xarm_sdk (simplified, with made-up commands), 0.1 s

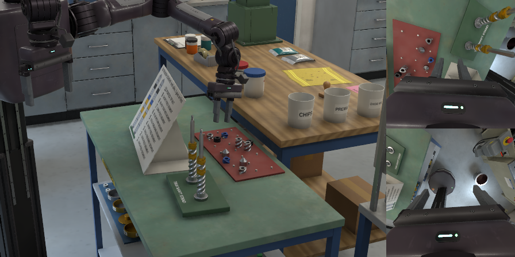R 395 -199 469, 0 0 -100, 0 -100 0, 110. L 483 437 207, 7 -25 -97, -41 -89 20, 34. Base. Camera 1398 -1026 924, -53 75 -40, 82 58 0
right.set_servo_cartesian([395.3, -198.8, 468.5, 179.9, 0.0, 0.0])
right.set_gripper_position(850)
left.set_servo_cartesian([482.7, 437.0, 207.4, 168.1, -9.4, -22.9])
left.set_gripper_position(262)
base.move(0.0, 0.0, 0.0)

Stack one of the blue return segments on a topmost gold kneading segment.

right.set_servo_cartesian([395.7, -199.1, 468.4, 180.0, 0.0, 0.0])
left.set_servo_cartesian([479.4, 453.8, 185.0, 169.1, -13.8, -31.1])
base.move(0.1, 0.0, 0.0)
